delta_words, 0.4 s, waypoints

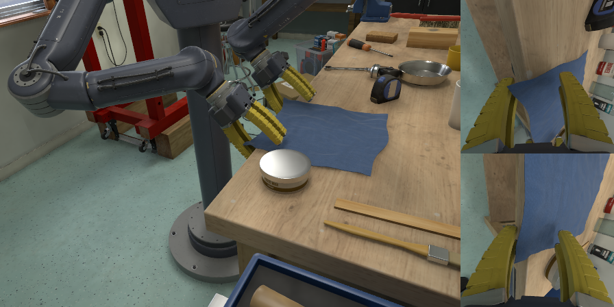R 57 432 674, 62 76 -20, 68 -64 -35, 73. L 164 430 873, 59 74 -32, 65 -67 -35, 79. Camera 429, -4 55 83, 100 7 0

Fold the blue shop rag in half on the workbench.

R left 14 up 16 away 7 close 48 L left 14 up 15 away 7 tipaway 0 close 54
